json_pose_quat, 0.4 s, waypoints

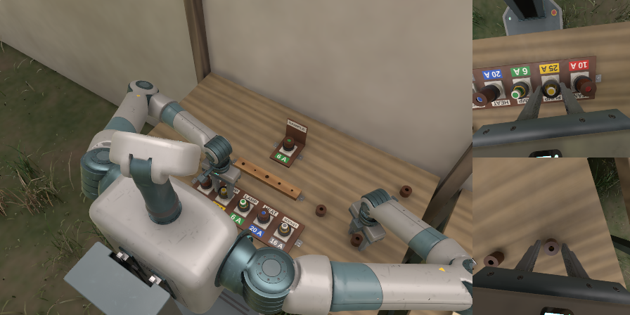R 489 -352 28, 0 0 -100, -57 -82 0, 55. L 382 127 59, 0 0 -100, -4 100 0, 46. Base. Camera -150 -356 1292, 45 35 -82, 56 -83 -4
{"right": {"position": [0.489, -0.352, 0.028], "rotation": [0.001, -0.954, 0.299, 0.002], "gripper": 0.055}, "left": {"position": [0.382, 0.127, 0.059], "rotation": [0.001, 0.018, -1.000, 0.002], "gripper": 0.046}, "base": [0.000, 0.000, 0.000]}

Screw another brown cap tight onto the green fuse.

{"right": {"position": [0.489, -0.352, 0.029], "rotation": [0.001, -0.954, 0.300, 0.001], "gripper": 0.021}, "left": {"position": [0.381, 0.127, 0.049], "rotation": [0.002, 0.014, -1.000, 0.003], "gripper": 0.036}, "base": [0.000, -0.001, 0.000]}
